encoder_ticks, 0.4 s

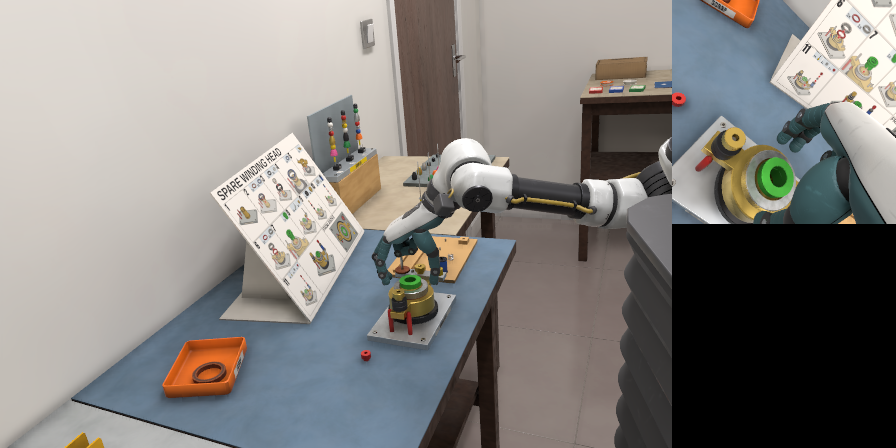R joints -6 26 114 13 -71 22, 419 -353 89, 0 0 -100, 98 -19 0, 68, tips 15 5 124, 24 88 125, 6 88 125, -10 41 62, -21 39 56. Torso joints 440. Base. Camera 344 560 567, 19 -91 -37, -98 -15 -13
1984,2345,3346,2199,1235,2297,68,15,5,124,24,88,125,6,88,125,-10,41,62,-21,39,56,440,0,0,2048

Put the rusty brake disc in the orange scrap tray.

1976,2491,3389,2378,1253,2249,40,15,20,124,24,73,125,6,73,125,-10,40,66,-21,39,59,440,0,0,2048
